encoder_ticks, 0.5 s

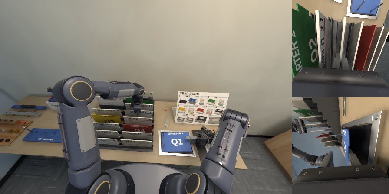R joints 32 68 -30 82 53 98 97, 367 -292 849, 0 98 -22, -1 -22 -98, 51. L joints -13 41 9 92 -29 59 -53, 489 81 1000, 0 0 -100, -100 0 0, 5. Torso joints 577. Base. Camera 55 3 1594, 71 4 -70, 5 -100 0
2408,2824,1711,2985,2652,3163,3153,51,1902,2510,2148,3091,1716,2717,1449,5,577,0,0,2048

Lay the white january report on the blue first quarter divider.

2469,2807,1728,2905,2614,3231,3122,28,1873,2418,2176,3034,1754,2864,1428,0,578,0,0,2048
